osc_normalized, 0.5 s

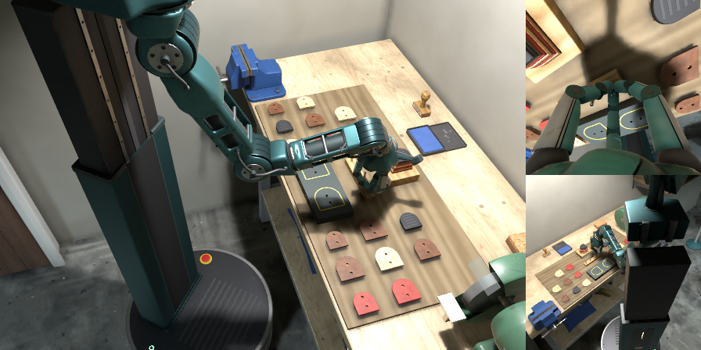R 463 239 905, 0 0 -100, -33 -94 0, 2, tips 0 -9 151, 9 5 151, -8 4 151. Base. Camera 550 -613 1870, -28 60 -75, 91 41 -1

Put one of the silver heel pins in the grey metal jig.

[-0.001, 0.001, 0.055, 0.000, 0.000, 0.000, 0.95, 0.000, 0.092, -0.055, -0.112, -0.063, -0.075, 0.109, -0.065, -0.077, 0.000, 0.000, 0.000]
